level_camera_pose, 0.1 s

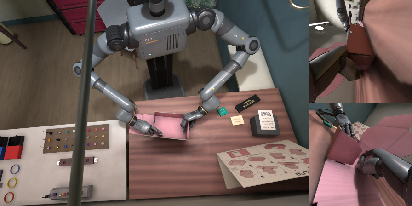R -114 1049 192, 41 88 -24, 75 -47 -47, 0, tips 35 77 94, 30 110 121, 6 40 65, -13 38 59. L 102 1033 207, -18 71 -68, 97 24 -1, 4, tips 12 -35 122, 24 -54 123, 6 -58 124, -14 -62 122. Base. Camera 1858, -9 94 34, 100 10 0
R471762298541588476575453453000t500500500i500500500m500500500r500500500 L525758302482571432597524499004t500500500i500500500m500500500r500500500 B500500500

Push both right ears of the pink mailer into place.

R471763297540588475574453452000r500500501 L525763302481571432597524498000t506486496i500507497m500504499r500504499
